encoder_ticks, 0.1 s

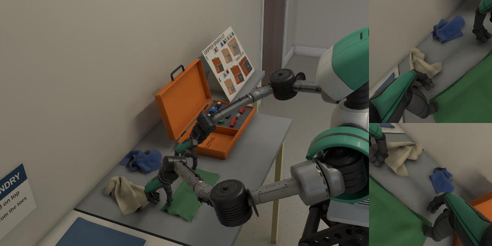R joints 88 23 -102 69 63 -52 54, 631 -73 826, -12 -1 -99, 99 9 -12, 37, tips 15 21 124, 23 72 125, 6 73 125, -10 40 66, -22 39 59. L joints 79 33 -88 73 58 -55 44, 631 147 823, -12 1 -99, -99 9 12, 37, tips 15 -21 124, 24 -73 125, 7 -72 125, -10 -40 66, -21 -39 60. Torso joints 259. Base. Camera 9 1129 1838, 39 -76 -51, -90 -42 -6
3046,2304,885,2831,2760,1454,2664,37,15,21,124,23,72,125,6,73,125,-10,40,66,-22,39,59,2947,2425,1045,2875,2707,1423,2544,37,15,-21,124,24,-73,125,7,-72,125,-10,-40,66,-21,-39,60,259,0,0,2048

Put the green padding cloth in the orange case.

3042,2311,883,2838,2722,1481,2692,37,15,21,124,23,72,125,6,73,125,-10,40,66,-22,39,60,2940,2428,1043,2880,2670,1451,2567,37,15,-22,125,23,-72,125,7,-72,125,-10,-40,66,-21,-40,60,259,0,0,2048
